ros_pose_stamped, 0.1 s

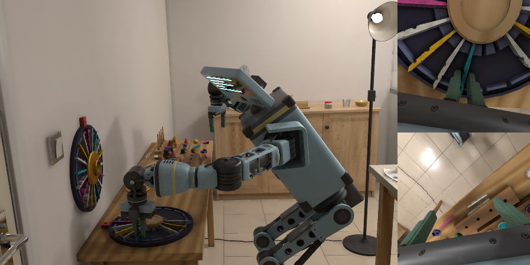R 340 -296 214, -1 0 -100, 48 88 0, 110. L 615 520 22, 1 0 -100, -98 19 -1, 13. Base. Camera 317 1809 678, 6 -97 -23, -100 -5 -5
right_pose: {position: {x: 0.3401, y: -0.2964, z: 0.2144}, orientation: {x: -0.249, y: -0.969, z: 0.001, w: 0.003}}
right_gripper: {position: 0.1100}
left_pose: {position: {x: 0.6149, y: 0.5196, z: 0.0220}, orientation: {x: -0.636, y: 0.772, z: -0.001, w: 0.004}}
left_gripper: {position: 0.0131}
base: {forward: 0.0000, left: 0.0000, turn_left: 0.000}

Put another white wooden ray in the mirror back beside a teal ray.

right_pose: {position: {x: 0.3464, y: -0.2968, z: 0.2044}, orientation: {x: -0.270, y: -0.963, z: 0.001, w: 0.003}}
right_gripper: {position: 0.0700}
left_pose: {position: {x: 0.6149, y: 0.5196, z: 0.0370}, orientation: {x: -0.636, y: 0.772, z: -0.001, w: 0.004}}
base: {forward: 0.0000, left: -0.0001, turn_left: 0.000}
